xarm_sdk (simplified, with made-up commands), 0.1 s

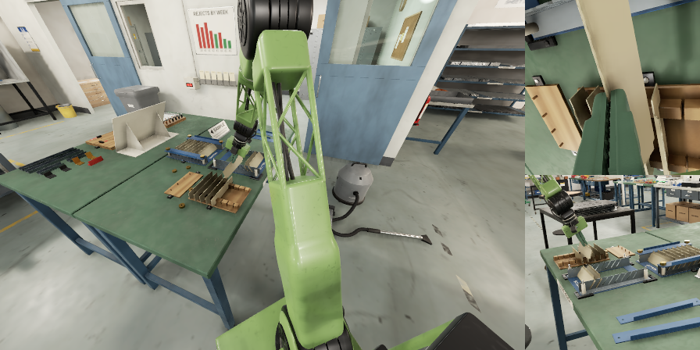R 808 -48 113, 29 27 -92, -67 -62 -40, 1. Base. Camera 18 157 628, 72 -35 -60, -44 -90 0
arm.set_servo_cartesian([807.9, -48.4, 112.6, -156.5, 0.1, -47.0])
arm.set_gripper_position(10)
base.move(0.0, 0.0, 0.0)

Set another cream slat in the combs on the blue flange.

arm.set_servo_cartesian([852.5, -73.5, 108.4, -162.9, -0.1, -47.0])
arm.set_gripper_position(0)
